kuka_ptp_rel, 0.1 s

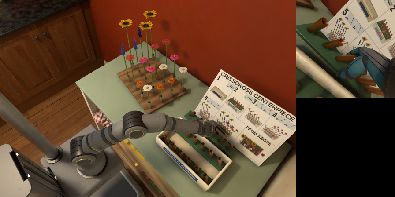R joints 28 52 -7 63 41 39 -59, 606 -266 45, 0 0 -100, 100 2 0, 46, tips 13 14 105, 18 72 106, 3 73 105. Torso joints 540. Base. Camera 55 -422 1017, 38 44 -81, 75 -67 -1

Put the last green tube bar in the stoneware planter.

PTP_REL {A1 -0.04, A2 -0.03, A3 0.00, A4 0.02, A5 -0.03, A6 -0.01, A7 0.05}
GRIP(31.1)
